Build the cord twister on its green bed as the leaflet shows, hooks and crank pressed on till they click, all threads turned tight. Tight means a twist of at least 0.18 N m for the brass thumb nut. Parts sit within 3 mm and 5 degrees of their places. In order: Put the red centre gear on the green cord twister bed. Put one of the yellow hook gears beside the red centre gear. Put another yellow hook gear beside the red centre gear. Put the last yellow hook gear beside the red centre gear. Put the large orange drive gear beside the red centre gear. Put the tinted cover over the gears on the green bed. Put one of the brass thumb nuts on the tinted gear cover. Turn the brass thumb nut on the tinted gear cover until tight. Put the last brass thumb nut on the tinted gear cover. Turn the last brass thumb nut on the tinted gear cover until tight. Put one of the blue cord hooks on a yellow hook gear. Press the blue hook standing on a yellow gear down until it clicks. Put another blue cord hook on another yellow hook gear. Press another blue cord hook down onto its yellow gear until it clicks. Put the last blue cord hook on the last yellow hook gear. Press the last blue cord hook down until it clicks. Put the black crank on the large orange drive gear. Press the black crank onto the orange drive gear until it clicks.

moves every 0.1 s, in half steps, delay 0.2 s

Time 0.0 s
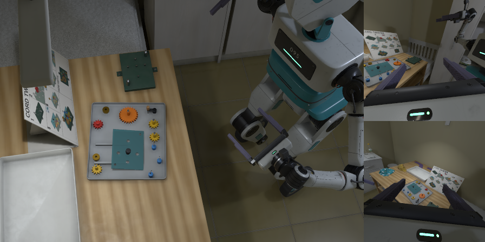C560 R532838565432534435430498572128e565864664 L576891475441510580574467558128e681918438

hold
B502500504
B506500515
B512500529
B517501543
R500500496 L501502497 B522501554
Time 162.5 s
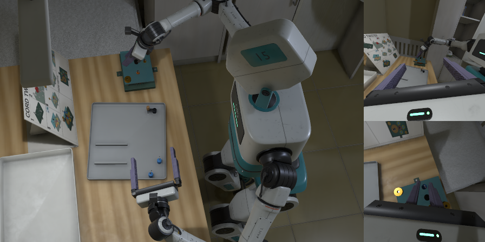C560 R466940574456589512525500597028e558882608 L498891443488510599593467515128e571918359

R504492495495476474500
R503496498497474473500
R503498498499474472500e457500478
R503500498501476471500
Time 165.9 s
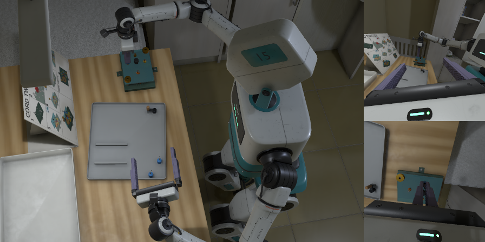C560 R467939573500600500483500599007e538883596 L498891442488510599593467515128e571918359

R500504500
hold
R500502500
R500484500
R502466496
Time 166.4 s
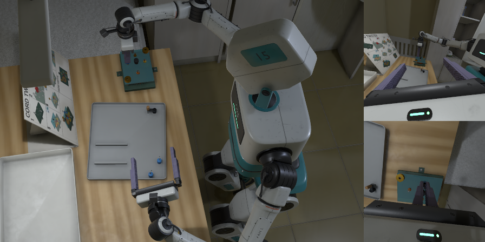C560 R467939573500600500483500599007e538883596 L498891443488510599593467515128e571918359

R510458475499498503500
R519462448500498507500
R528472418496496509500
R535484402498496511527
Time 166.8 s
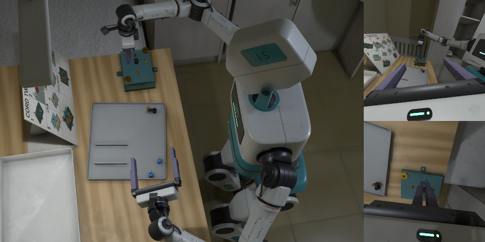C560 R469932571498600501483499599008e538881597 L497891443488510599593467515128e571918359

R538496400498496511500
R538500400496494512500
R539500397496494512500
R539500397495496510500e479504482
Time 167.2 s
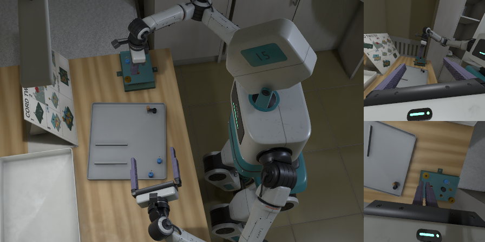C560 R476929549489599499479499598007e539882597 L498891443488510599593467515128e571918359

R537502398495496510500
R535500399496494512500
R537500398496494512500
R539500397495496510500
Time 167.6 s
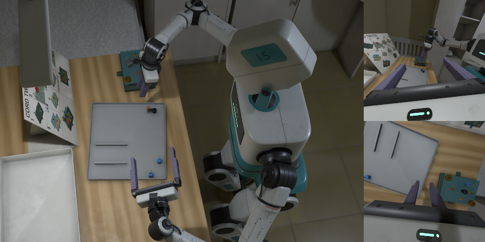C560 R484928526479598495476499597034e534883593 L498891443488510599593467515128e570918359

R537500398495496510500
R537500398496496512500
R537500398496494512500e453496426
R537502398496494512500e455482422
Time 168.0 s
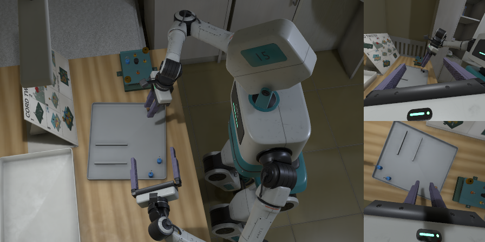C560 R492928503470595492473500596034e524886582 L498891443488510599593467515128e570918359

R537508398496496512500e458486415
R538514400493496512500e466486413
R533526407495494510500e474492415
R529534422495494510500
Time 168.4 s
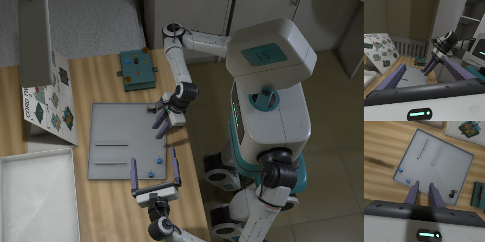C560 R501930480462592488469499595034e514884563 L498891443488510599593467515128e571918359

R518538450495496508500
R508534479498498504500
R503520493
hold
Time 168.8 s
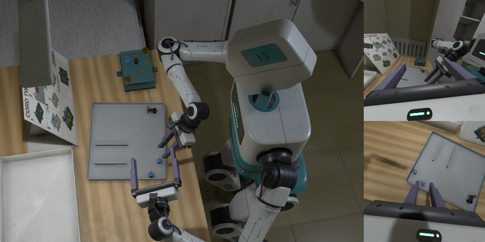C560 R506937466456588485466500594034e510886547 L498891443488510599593467515128e570918359

hold
hold
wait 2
R499502503
hold
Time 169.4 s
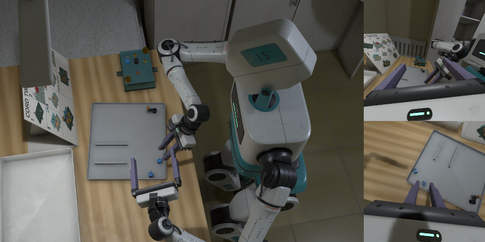C560 R506939466456588484466500594034e510887546 L498891443488510599593467515128e571918359

hold
hold
R492510495
R484522494
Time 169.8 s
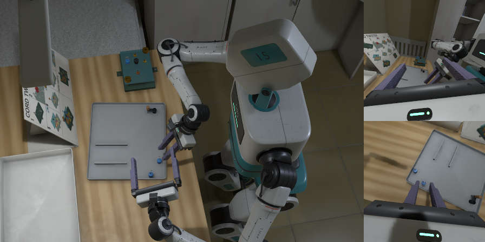C560 R506939466456588484466500594034e510887547 L498891443488510599593467515128e571918359

R480534494
R481540496
R488538496
R496530498
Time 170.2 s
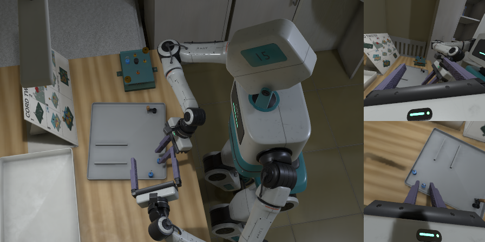C560 R503944465456588484466500594034e511889547 L498891443488510599593467515128e571918359

R500522500
R500516500
R500510500
hold
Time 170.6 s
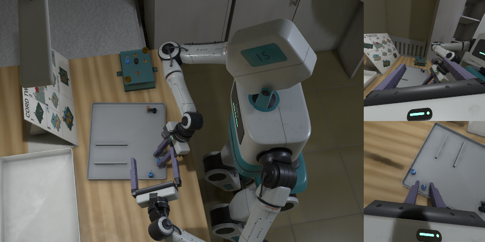C560 R502951464456588484466500594034e512893548 L498891443488510599593467515128e571918359

hold
R500500500500500500466
hold
hold
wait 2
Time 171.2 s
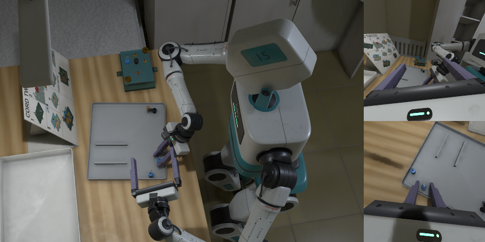C560 R501952464456588484466500594034e512894548 L498891443488510599593467515128e571918359

hold
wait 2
R498478501
R497454507500502500500
R491434523500508500500
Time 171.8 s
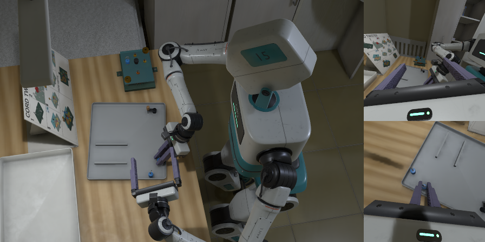C560 R501952464456588484466500594016e512894548 L498891443488510599593467515128e571918359

R484424541500516500500
R477430564500518500500
R472446582500518500500e512464566
R470462595500518500500
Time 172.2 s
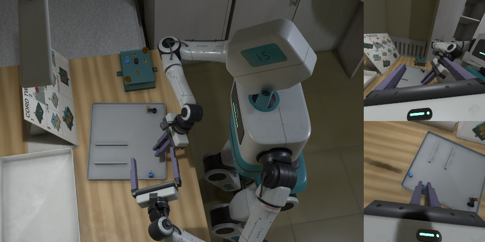C560 R499938469455588486472500596016e511887551 L498891443488510599593467515128e571918359

R471474599503518501500
R473486603503518501500
R475494602502520499500
R474498604500520500500
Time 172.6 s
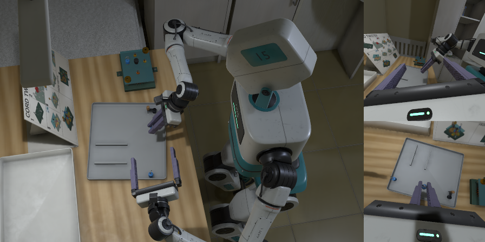C560 R493929490453588493485500599016e515881568 L498891443488510599593467515128e571918359

R474500604500518500500
R477500605500518500500
R479500604502518499500
R478500602503518501500e566484562
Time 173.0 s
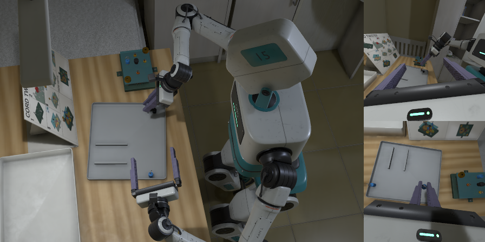C560 R488928513453588499499501600016e528880587 L498891443488510599593467515128e571918359

R477500605501520502500e568484554
R477498605500520500500e567486545
R477498605502518499500
R479502604502518499500
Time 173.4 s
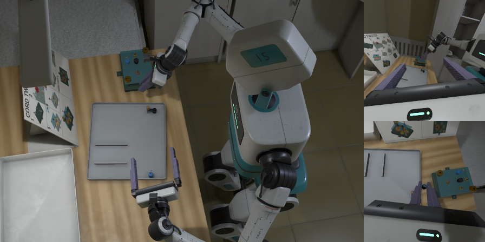C560 R483928536453588506514500599016e543878601 L498891443488510599593467515128e570919359

R479504604501518502500
R477504605501518502500
R479508604500518500500
R479514597500518500500
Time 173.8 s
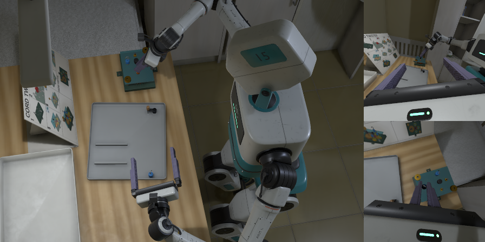C560 R478928559455588513527500596016e557876608 L497891443488510599593467515128e570918359

R481518586501516502500
R487522558501512502500
R494524528
R498516508502502499500
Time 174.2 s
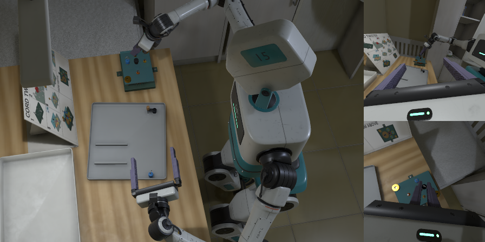C560 R474931581457588519540500592016e565875611 L498891443488510599593467515128e570918359

R499506503
hold
hold
R500508500
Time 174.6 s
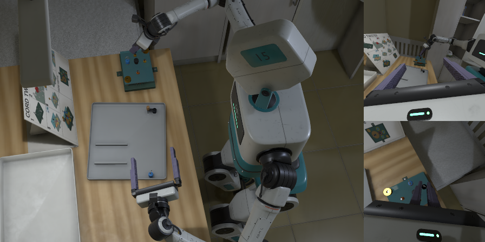C560 R473934585458588520542499591016e565875611 L498891443488510599593467515128e570918359

R500516500
R502518499
R502514499
R500514500
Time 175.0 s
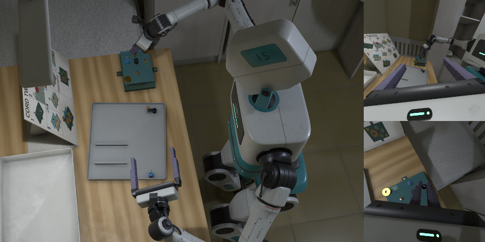C560 R473936585458588520542499591016e565875611 L498891443488510599593467515128e570918359

R500516500
R500510500
hold
hold
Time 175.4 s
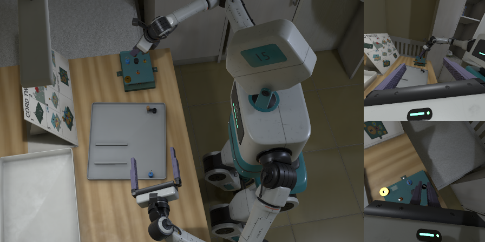C560 R473940585458588520542499591016e565876611 L498891443488510599593467515128e570918359

hold
R500502500500500500512
hold
hold
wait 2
